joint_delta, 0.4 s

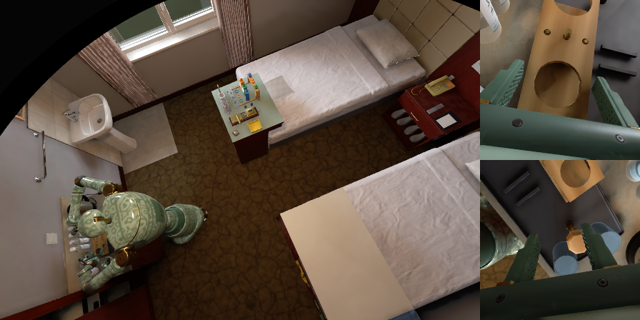R joints 89 44 -92 112 103 -86 -152, 460 -142 200, 16 18 -97, 91 -40 7, 52. L joints 88 18 -130 61 -21 44 -111, 546 45 81, -1 -70 -71, -100 1 0, 86. Torso joints 378. Base. Camera -853 424 1810, -3 -33 -94, -91 40 -11

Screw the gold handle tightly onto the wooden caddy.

R541425462392632377433500 L500500500501500500500500
